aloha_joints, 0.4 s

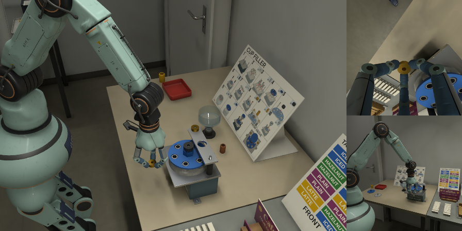R joints 38 29 112 6 35 -53, 353 -285 937, 0 0 -100, 98 18 0, 21, tips 0 -19 145, 16 9 146, -16 9 146. Torso joints 308. Base. Camera 213 -1031 1727, 22 75 -62, 96 -29 -2
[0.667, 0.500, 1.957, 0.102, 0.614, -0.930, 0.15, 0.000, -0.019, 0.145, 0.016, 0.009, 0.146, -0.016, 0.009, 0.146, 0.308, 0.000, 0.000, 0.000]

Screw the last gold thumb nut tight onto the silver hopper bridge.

[0.635, 0.542, 1.672, 0.070, 0.859, -1.157, 0.05, 0.000, -0.005, 0.138, -0.003, -0.002, 0.135, 0.002, -0.002, 0.136, 0.307, 0.000, 0.000, 0.000]
